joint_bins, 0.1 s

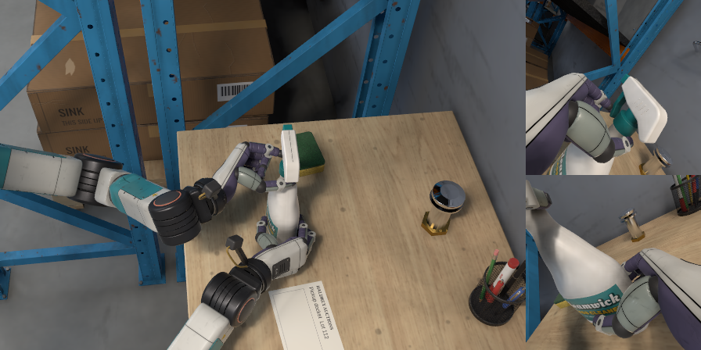R joints 51 13 -51 82 40 -29 81, 654 140 960, 9 94 -34, 100 -10 0, 51, tips 16 12 123, 21 78 123, 4 78 123, -13 78 119, -28 74 107. L joints 48 19 -42 109 -37 -95 133, 651 163 1105, 98 -3 -21, -6 -99 -13, 20, tips 18 -16 122, 16 -69 123, 7 -32 72, -8 -28 66, -17 -30 57. Torso joints 379. Camera 493 -521 1987, 10 60 -79, 99 -13 3

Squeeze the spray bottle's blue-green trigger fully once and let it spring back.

128 128 128 128 128 128 128 100 128 128 128 128 128 128 128 128 128 128 128 128 128 128 128 128 128 128 128 128 128 128 15 128 138 132 127 119 130 128 128 128 128 128 129 128 128 128 128
